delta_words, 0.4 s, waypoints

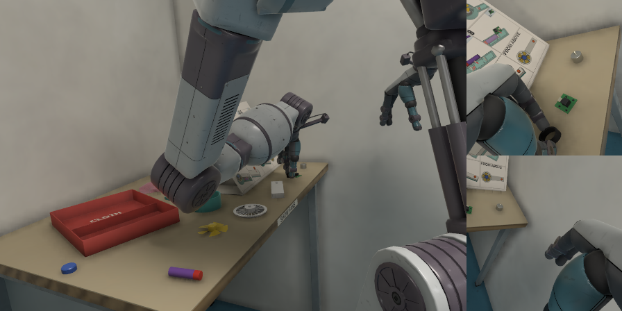R 497 170 1063, 0 100 0, -22 0 98, 119, tips 21 -14 152, 30 130 154, 6 130 155. L 165 321 1155, 0 100 1, 24 1 -97, 5, tips 22 -39 152, 24 -76 153, 8 -54 83. Base. Camera 358, -2 21 98, 100 8 0

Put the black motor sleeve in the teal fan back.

R right 0t500500500i500500500m500500500 L left 40 up 43 near 53 ccw 14 close 5t501497500i500502500m500499496 B500500500
